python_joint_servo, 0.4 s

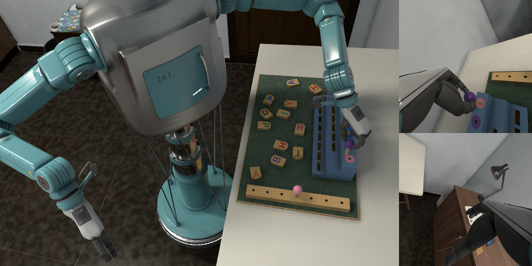R joints -30 69 19 126 48 -57 33, 366 -406 237, 0 0 -100, 100 0 0, 96, tips 15 -12 123, 21 106 124, 4 106 125. L joints 67 65 -90 98 42 -44 59, 505 373 182, 1 0 -100, -100 -9 -1, 13, tips 15 -26 124, 15 -64 125, 7 -44 63. Torso joints 464. Camera 861 -284 1086, -58 25 -77, 52 84 -12
right.servo_j([-0.531, 1.208, 0.340, 2.207, 0.839, -0.991, 0.582])
right.gripper.move(0.096)
right.move_thumb(0.015, -0.012, 0.123)
right.move_index(0.021, 0.106, 0.124)
right.move_middle(0.004, 0.106, 0.125)
left.servo_j([1.173, 1.142, -1.569, 1.702, 0.741, -0.766, 1.032])
left.gripper.move(0.013)
left.move_thumb(0.015, -0.026, 0.124)
left.move_index(0.015, -0.064, 0.125)
left.move_middle(0.007, -0.044, 0.063)
torso.move(0.464)

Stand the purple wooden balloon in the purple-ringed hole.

left.servo_j([1.143, 1.254, -1.575, 1.690, 0.807, -0.662, 0.926])
left.gripper.move(0.000)
left.move_thumb(0.016, -0.039, 0.121)
left.move_index(0.017, -0.052, 0.122)
